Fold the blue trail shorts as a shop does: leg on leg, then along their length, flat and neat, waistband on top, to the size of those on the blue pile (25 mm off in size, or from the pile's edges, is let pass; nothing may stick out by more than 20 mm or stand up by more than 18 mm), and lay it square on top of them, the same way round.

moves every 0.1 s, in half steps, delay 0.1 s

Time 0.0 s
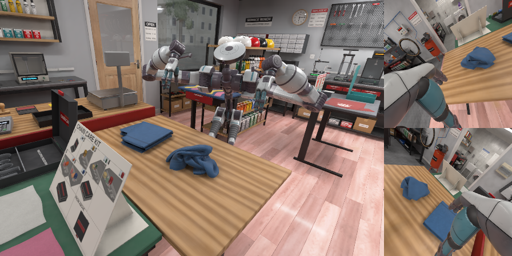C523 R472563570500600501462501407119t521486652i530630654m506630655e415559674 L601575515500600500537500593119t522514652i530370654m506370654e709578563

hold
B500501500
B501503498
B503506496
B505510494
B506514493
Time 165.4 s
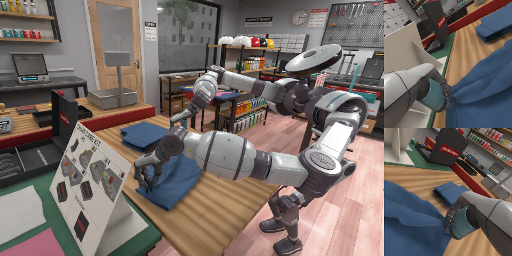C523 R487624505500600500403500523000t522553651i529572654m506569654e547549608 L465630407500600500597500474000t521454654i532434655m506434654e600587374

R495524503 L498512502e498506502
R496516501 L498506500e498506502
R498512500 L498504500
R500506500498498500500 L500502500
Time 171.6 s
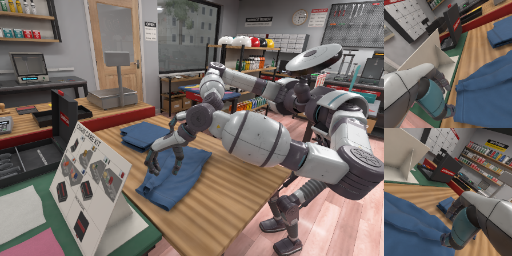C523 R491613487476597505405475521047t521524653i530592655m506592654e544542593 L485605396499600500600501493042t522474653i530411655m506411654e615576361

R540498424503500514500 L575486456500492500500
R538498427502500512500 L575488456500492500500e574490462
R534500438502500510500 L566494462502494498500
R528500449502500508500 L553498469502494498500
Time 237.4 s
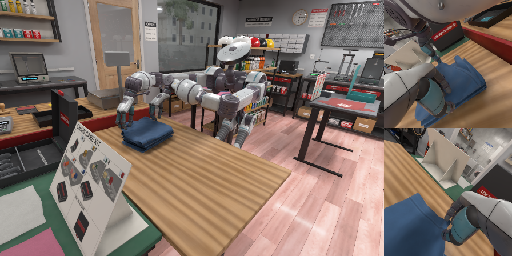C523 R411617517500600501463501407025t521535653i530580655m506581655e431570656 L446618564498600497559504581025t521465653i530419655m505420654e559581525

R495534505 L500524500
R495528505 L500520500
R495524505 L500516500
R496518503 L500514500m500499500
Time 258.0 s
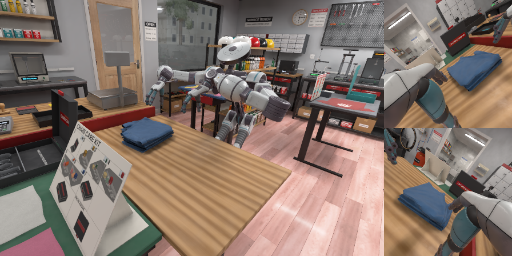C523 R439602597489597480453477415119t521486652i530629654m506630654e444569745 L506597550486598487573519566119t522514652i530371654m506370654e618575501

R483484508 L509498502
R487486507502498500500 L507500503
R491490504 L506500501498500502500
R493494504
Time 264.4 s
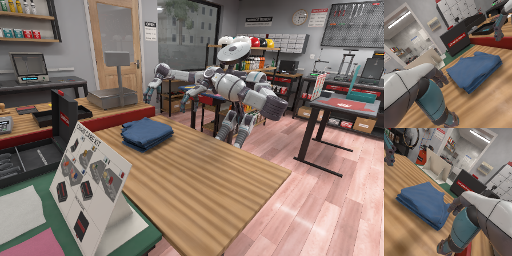C523 R435599596492598484454482413089t522506653i530615654m506615654e442569742 L501597550487598488572518567089t522495653i530385655m506385654e614574502

R496510480506498499500t500510500i500489500m500489500 L456512495504496497500t500489500i500510500m500510500
R498510482506498499500t500509500i500489500m500490500e487492474 L458514494502496498500t500490500i500511500m500510500
R498512482504500497500t500507500i500489500m500490500e488492474 L460516492502498498500t500493500i500511500m500511500
R498512480504500497500t500501500i500495500m500495500e488498474 L463516491504498497500t500499500i500505500m500505500
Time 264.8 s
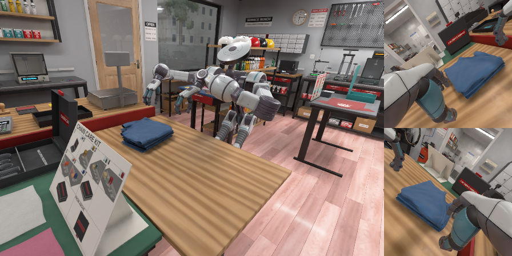C523 R434601593493599488455486412063t522519653i530602654m506602654e439568736 L492599548490599490570515570063t521481653i530398655m506398654e606575503

R496516480505498497500t500501500i500495500m500495500e487500478 L465518491504496497500t500499500i500505500m500505500
R494516481505498497500i500499500m500499500 L465518491504496497500t500501500i500502500m500501500
R496516482t500507499i500495500m500497500 L468522492504496497500t500494499i500506499m500503499
R497516484504498499500t500501500i500498500 L471522490504496497500t500499500i500502500m500501500e481504506
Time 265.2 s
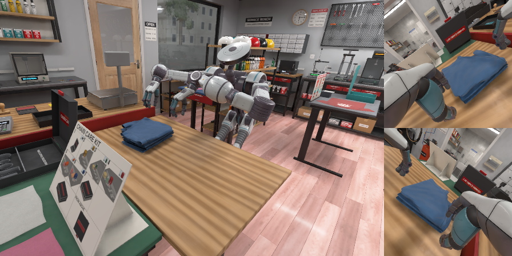C523 R434604588496600492455491411053t522521653i530595655m506595654e437568731 L484603546493599492569511572053t522479653i530405655m506406654e599577505

R497518484506498499500t500504500i500497500m500498500 L473522489502496498500t500496500i500503500m500502500
R494520483505500497500t500498500i500501500 L475522489502496498500t500501500i500499500m500500501
R492524483505500497500 L477526486504498497500
R494526483505500497500i500501500 L477530486
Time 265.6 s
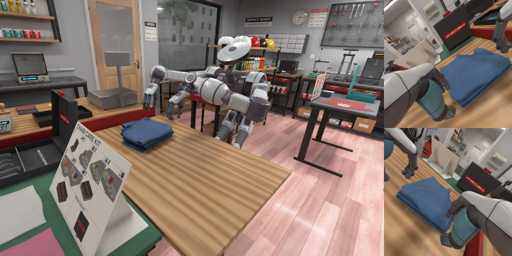C523 R433608585497600495456495410047t522525653i530592654m506593654e435568726 L478608544495600494567507574047t522476653i529409654m506407654e595578506

R497530484505500497500 L481536486504500499500
R495534485504500499500 L485538487504500499500
R495538487504500499500 L490536492502500498500e498514502
R496536491 L495534497e500510502
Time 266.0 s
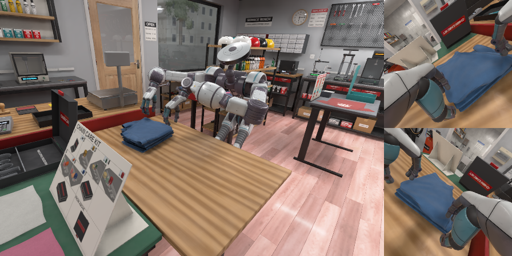C523 R432615582499600499456499410050t521523653i530593655m506593654e433569721 L474615541497600497567504574049t522477653i530407654m506407655e593583507

R497532495 L498528498e506510499
R497528495 L500524500
R497524495 L502518500
R497520496 L500514500
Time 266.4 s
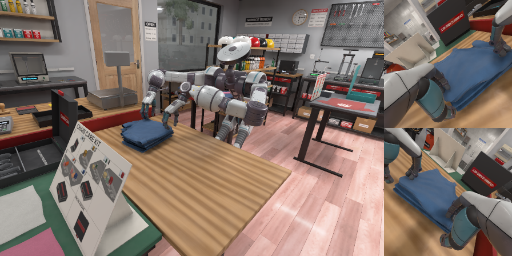C523 R431622580500600500456500410050t521523653i530593655m506593654e433571719 L473622541498600497567504574049t522477653i530407654m506407655e594585507

R500516498 L500510500
R500510500 L500508500
Rm500501500
Li501499501
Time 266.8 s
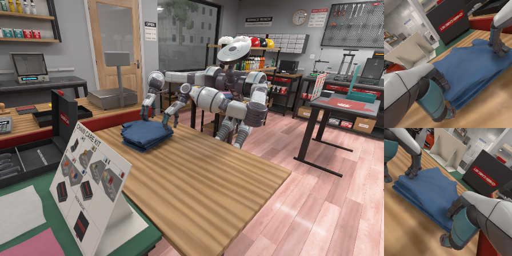C523 R431625580500600500456500410049t521523653i530593654m506592654e432572719 L474624541498600497567504574049t522477653i530407654m506407655e594586508

L500502502
hold
L503502504m500500499
L503502505
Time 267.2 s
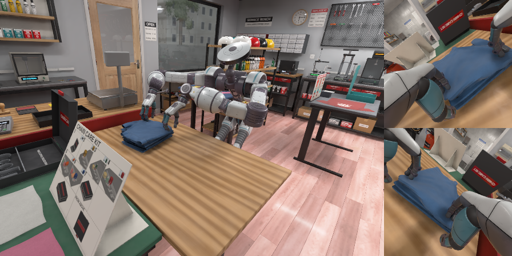C523 R431625580500600500456500410050t521523653i530593654m506593654e433572719 L474624541498600497567504574050t522477653i530407655m506407655e594587508

Ri501500500 L504502507
L504502507i499501499m500501500
L503502505i499502499
L503502504
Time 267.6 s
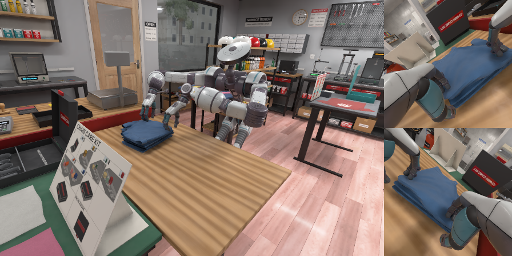C523 R431625580500600500456500410050t521523653i530593654m506593654e433572719 L475624542497600497567504574051t522477653i530405655m506406654e594587508

L503502504i500503500
hold
Li500503500
Ri499501500
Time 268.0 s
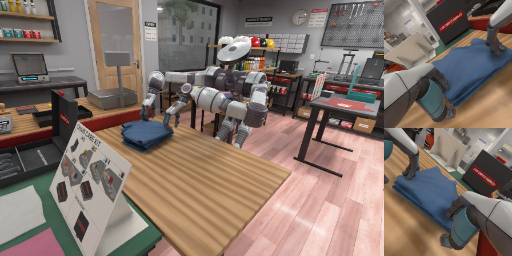C523 R431625580500600500456500410050t521523653i530593655m506593654e433572719 L475624543498600497567504574050t522477653i530406655m506406654e594587508

Ri499501501m500501501 Lm500502500
Li500503499
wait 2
R498500498 L500498502i501502500
R498496500i500501500 L500494500
R500488500 L500490500
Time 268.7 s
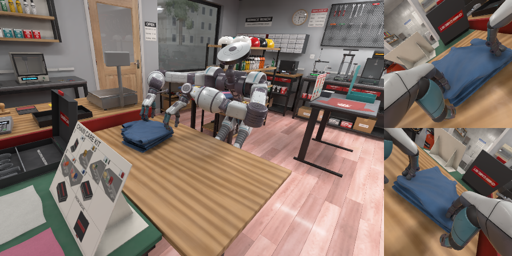C523 R431625580500600500456500410050t521523653i529593655m506593655e433572719 L475623543498600497567504574049t522477653i530408654m506407654e594587508

R500482500i500501499m500500499 L500484500
R500478500i500500499 L500478500
R500476500 L500476500i499501500m500499500
R500484500 L500484500i499500501
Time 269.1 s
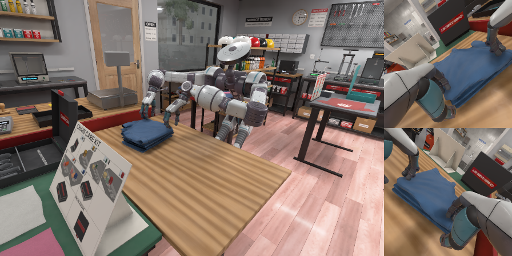C523 R431621580500600500456500410050t521523653i530593654m506593654e433571719 L475620543498600497567504574048t522477653i530408654m506408654e594585507

hold
Li500499500
hold
Rt500497500i500502500m500502500 L500498500t500501500i500497500m500499500
R500494500t500494500i500506500m500506500 L502494502t500505500i500494500m500495500
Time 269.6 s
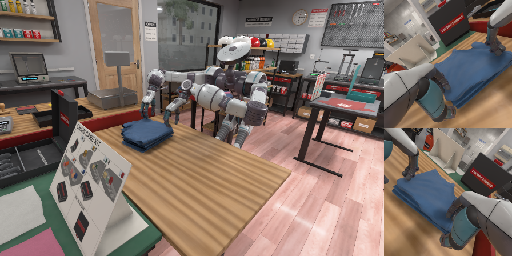C523 R431620580500600500456500410050t521523653i530593654m506593654e432571719 L475618543498600497567504574049t522477653i530408655m506407654e593585507

R500488502t500491500i500509500m500509500 L502488502t500508500i500491500m500492500e502488498
R503480504498500500500t500490500i500510500m500510500 L505480503t500511500i500490500m500490500e502484498
R504472507496500501500t500489500i500511500m500511500 L509472504498502502500t500511500i500490500m500489500e505484497
R504466509496500503500t500489500i500511500m500511500 L513468505t500511500i500489500m500489500e507484496
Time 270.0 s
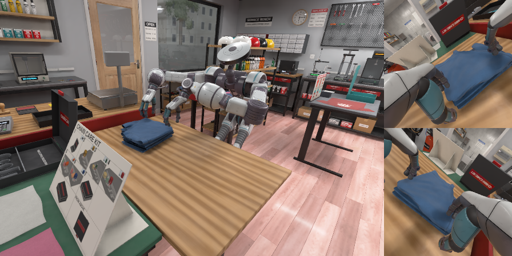C523 R431617580500600499456499410071t521513653i530604654m506604654e433570719 L476615543497600497567504574068t521486653i530397655m506397654e594582507

R504466509496500503500t500488500i500511500m500511500 L515468505t500511500i500489500m500489500e507482496
R502470510t500488500i500510500m500511500 L515470505498502502500t500512500i500489500m500489500
R502474512498500500500t500489500i500509500m500511500 L515472505t500512500i500490500m500489500
R504478511496500501500t500490500i500507501m500511500 L518476507498502500500t500510500i500490500m500489500
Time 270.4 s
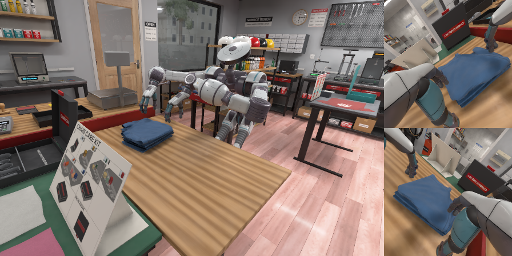C523 R431610582498600497456496410100t521498653i530618655m506618654e434569722 L479608545495600496568506573097t521501653i530383655m506383655e596579506

R504480511495500503500t500490498i500509499m500510500 L520478506496502503500t500510499i500491499m500489500
R503482514t500494499i500507499 L522482506496502503500t500507499i500493499m500492500
R503484516496502503500 L524484505496502503500
R505486515494502501500 L526484507496502503500
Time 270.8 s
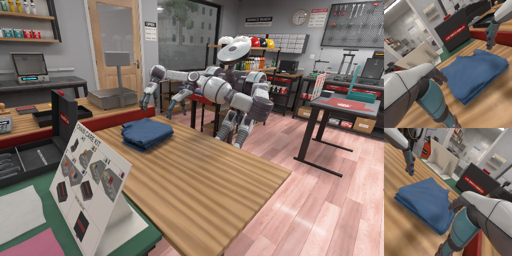C523 R432605585496600494456493411119t521487652i530629654m506630654e435568726 L483604546493600493569509572119t521513652i530371654m505370655e599577505

R505486515494500501500 L526484507496502503500
R504486518496500503500 L528482507496504503500
R504486520496502503500 L530484506496504503500
R504488520495502503500 L532486506498502502500e529488492
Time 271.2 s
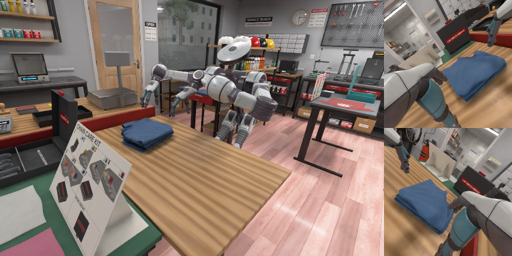C523 R433602588494599490455489411119t521486652i530630654m506630654e437568731 L489600547491599491570513570119t521513652i530370654m505370655e603576504

R504490520 L534488507498502502500
R504490522496500501500 L536488507496504503500
R504492522494502501500 L538490506496504503500
R505494524495502503500 L538492506496502503500
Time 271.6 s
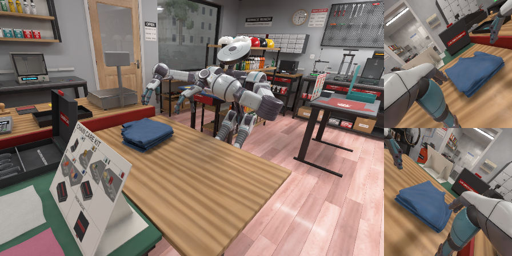C523 R434600593493599486454485412119t521486652i530630654m506630654e439568736 L497597548488599488571517568119t521513652i530370654m505370655e610574503

R505496524496502503500 L538494506496502503500
R504496522496500501500 L538496506498504502500
R504498520496500501500 L536498505498502502500
R503498516 L527498505
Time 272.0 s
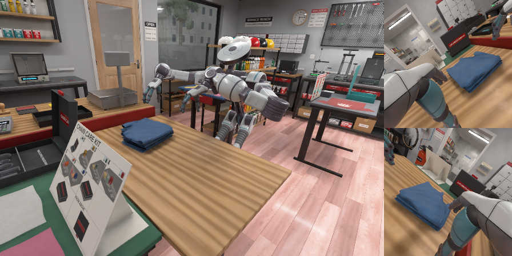C523 R435599597491598483454481413119t521486652i530630654m506630654e443569743 L505596550485598487572520566119t521513652i530370654m505370655e617575501

R502500510498500500500 L517500503498502500500
R499500504
hold
R500500500
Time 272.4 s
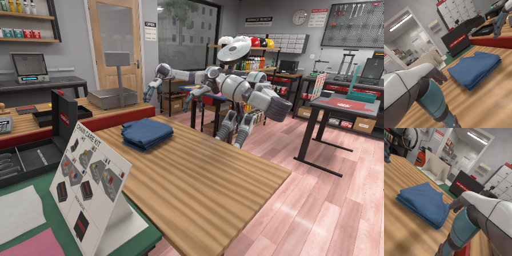C523 R435599599490598482454479414119t521486652i530630654m506630654e445569746 L508596550484598486573521565119t521513652i530370654m505370655e621575501

hold
hold
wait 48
R502500498t500507501i500495501m500497500 L498500498t500498501i500505501m500502500e500492500
R503500495t500510501i500491501m500494500 L493500495502498500500t500495501i500509501m500506500
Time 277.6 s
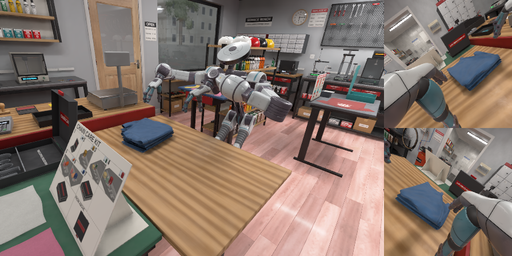C523 R435599599491598482454479414119t521486652i530630654m506630654e445569746 L508596550484598486573521565119t521513652i530370654m505370655e621575501

R504500491t500512501i500490501m500491500 L485500489t500492501i500511501m500509500
R506500489502500500500t500511500i500490500m500490500 L480500484t500490501i500510500m500510500
R509502486t500511500i500490500m500489500 L475500479502500498500t500489501i500510500m500511500
R512502481502500500500t500511500i500490500m500489500 L470502475502498498500i500510500m500511500
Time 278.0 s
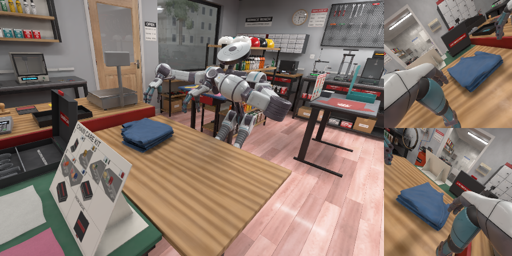C523 R436599598491598482454480413099t521500653i530617655m506621654e443569744 L505596548485598486572520566105t521506653i530383655m506379655e620574501

R514502479502500500500t500511500i500490500m500489500 L466502472502498498500i500510500m500511500
R516504476504498499500t500511500i500490500m500489500 L461504467502498498500t500498498i500510500m500511500e484498501
R519506472t500511500i500489500m500489500e483492465 L454504465502498498500t500495499i500511500m500511500e480496502
R518506470504500497500t500510500i500489500m500489500 L451504461502498500500t500492500i500511500m500511500e476500505
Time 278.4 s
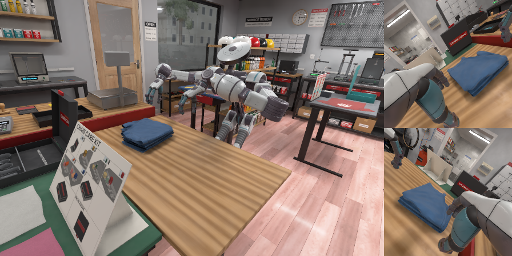C523 R439599593491598484454482413071t521514653i530604655m506606654e440569739 L498597542488598488572517567082t521497654i530396655m506393655e616575501

R518506470t500507500i500495500m500489500 L451508459504498499500t500490500i500511500m500510500e476504505
R520510469504498497500t500501500i500495500m500495500 L451510461504498497500t500489500i500505500m500505500e476504503
R518508470t500501500m500496500 L451510461502496498500t500490500i500503500m500505500e474504503
R516508470502500500500i500497500m500499500 L451508461502496500500t500490500m500505500e473504506
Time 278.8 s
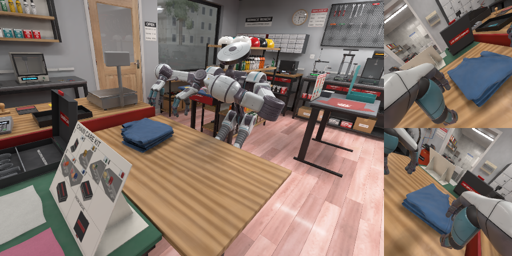C523 R444601587493599487455485412051t521523653i530595655m506594654e437568730 L487598534490599490571514569059t521486654i530409655m506405655e610575502

R519510472504500499500t501508499i500494499m500497499 L454510463502498500500t500501500i500502500m500501500e471504508
R519512472504498499500t500501500i500499500m500499500 L454510463502498498500t500496499i500504499m500503499e475504505
R518512470504498497500i500501500 L454512463502498498500t500499500i500500499m500501500e467504509
R518514470 L452512463502498498500t500494500i500499500e467504509
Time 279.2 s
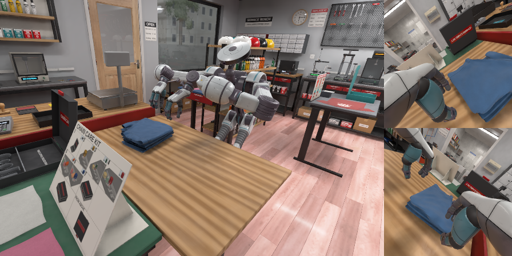C523 R447603581494599489455487412043t522527653i530589654m506591654e433567722 L477600525492599492570511571050t521481653i530411655m506409654e604575504

R517512472502500498500 L452512463502498500500t500497500i500500501e469502508
R517514472504498499500 L454514463502496500500t501490498i500506499m500503499e469504508
R516512470504498499500 L455514462502496500500t500498500i500499500m500501500e466506511
R516512470 L454514463502498498500i500497500m500499500e467500511
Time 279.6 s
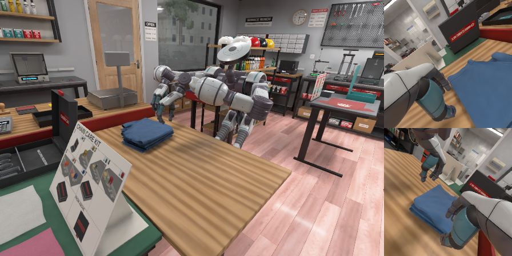C523 R451606574495600491456490411047t521524653i530592655m506592654e431567713 L467603517495600494569508572042t521474653i530413654m506410654e597576506

R518514470504500497500 L451516461502498498500
R520516469505502497500 L447518460502498498500i500499500m500499500
R519516465505504497500 L444522458504498499500
R519518465505502497500 L446524456504498499500
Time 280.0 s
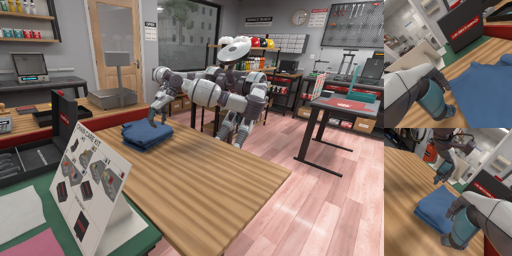C523 R455609568497600495455494411047t521524653i530592655m506592654e429568703 L457606509497600496568504573044t521474653i530410654m506410654e588576509

R518522470505502497500 L453528461502500498500e461504518
R513526475505502497500 L459530470502500498500e465502517
R509528482 L471530479
R504530489502502500500 L485532489500498500500
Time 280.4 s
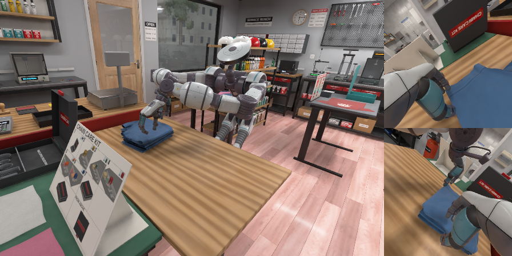C523 R459614561499600499454499411047t521524653i530592655m506592654e428568693 L446613501500600500567500574044t521474653i530410654m506410654e578577513

R501532494e499504494 L493534495
R499534496 L498534498
R500532498500500500500 L500532500
R500528500 L500526500
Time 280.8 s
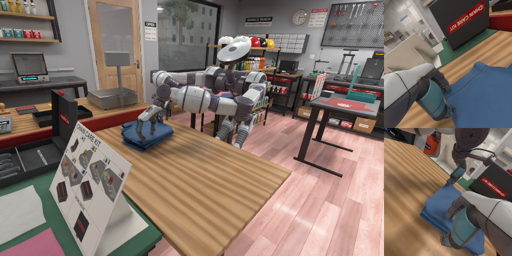C523 R460621560500600500453500412047t521524653i530592655m506592654e428570691 L444620499500600500567500574044t521474653i530410654m506410654e576581514

R500520500 L498520500
R500514500 L500514500
hold
hold
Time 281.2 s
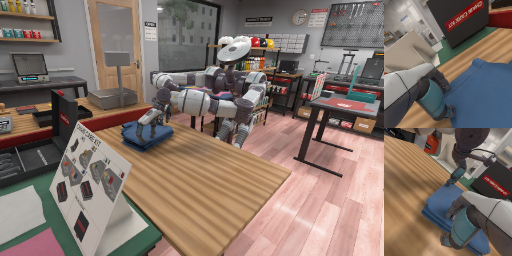C523 R460625560500600500453500412047t521524653i530591655m506592654e428572691 L444624499500600499567500574043t521474653i530410654m506410654e577584514

R500500500m500501500 L498500500
R500496500 L498496500
R500490500i501501500 L500488500
R500482500 L500480500
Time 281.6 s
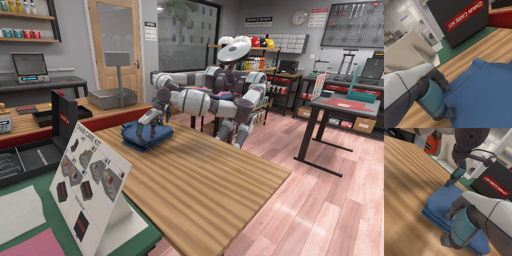C523 R460624560499600500453500412047t521524653i530591655m506592654e428572691 L444623499500600499567500574043t521474653i530410654m506410654e577584514

R500476500m500500501 L500474500e500478498
R500474500 L500474500e500478498
R500482500 L500482498e500490500
Ri499499500m500500499
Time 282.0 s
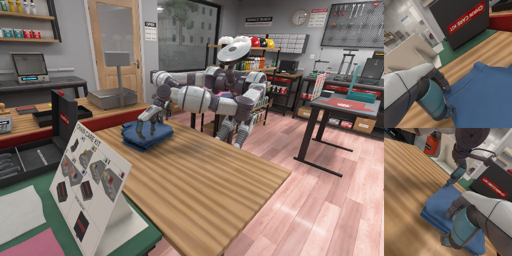C523 R460619560499600500453500412048t521524653i530592655m506592655e428570691 L444618499500600499567500574044t521474653i530410654m506410654e577580514

L500500500
hold
R500498500t500498500i500502500m500502500 Lt500502500i500498500m500498500
R498494502t500495500i500506500m500505500 L504494501t500505500i500495500m500495500
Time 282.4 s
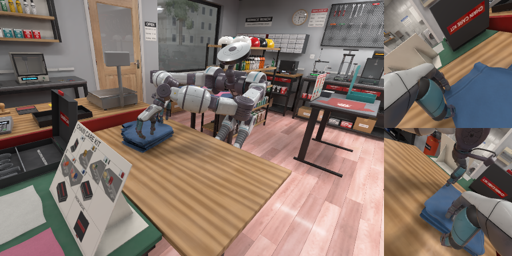C523 R460619560500600500453500412047t521524653i530591655m506592654e428570691 L444618499500600500567500574044t521474653i530410654m506410654e577580514

R497490507t500491500i500509500m500508500 L509488504t500508500i500492500m500492500
R494482511498500500500t500489500i500510500m500510500 L516478509498500502500t500510500i500490500m500490500
R491474514t500489500i500511500m500511500 L523468512498502502500t500511500i500489500m500489500
R489468518496498503500t500489500i500511500m500511500 L532458516496502503500t500512500i500489500m500489500
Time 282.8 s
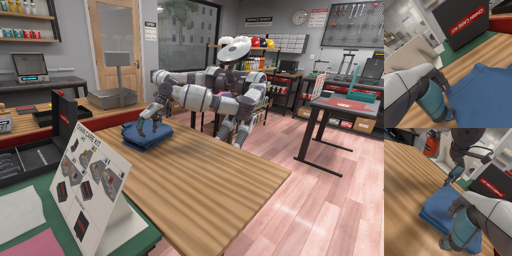C523 R459616561500600499453499412068t521514653i530602655m506602654e428569692 L446615500499600499567502574063t521483653i530400654m506400654e578579513

R488464523496498503500t500489500i500511500m500511500 L537454519496502503500t500512500i500489500m500489500
R487466527496498501500t500489500i500510500m500511500e504484540 L540458525497502505500t500511500i500489500m500489500e537480482
R485470528496498501500t500489500i500510500m500511500 L542464526497502505500t500511500i500489500m500489500
R483476528496500503500t500489500i500510500m500511500 L544474528496502503500t500511500i500490500m500489500
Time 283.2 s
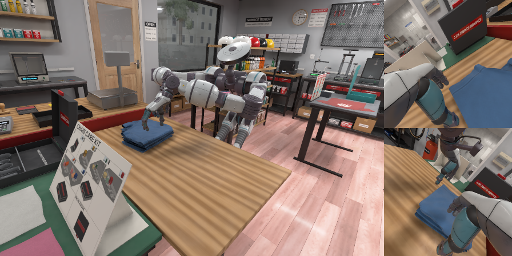C523 R456609566498600496454496411096t521500653i530616655m506616654e428567699 L454605505496600496568506573092t521498653i530386655m506386654e586576509

R483484528496500503500t500489499i500507500m500511500 L543484530498502500500t500511499i500490500m500489500
R483488528496500503500t501492498i500505499m500509500 L545488530498502500500t500510498i500494500m500489500
R483488528496500501500i500505499m500505500 L544488534498502502500i500495499
R483486528496500501500 L546488534498502502500i500496499e538494488
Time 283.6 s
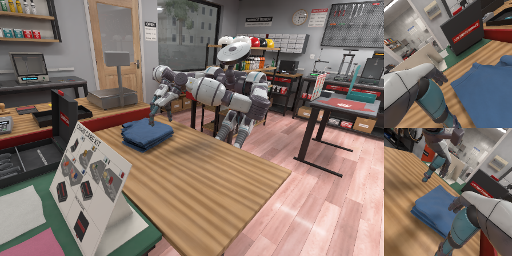C523 R452605572496600493454492411119t522487652i530626654m506629654e430567708 L464601511493600493569510572118t521511652i530374655m505371655e594576506

R484488530496500503500 L546490535498502500500
R484488530t501499500 L548490535498502500500
R482490530498502500500t502499500 L548492537498502500500
R481490528496502501500t501500500 L546492537498504502500
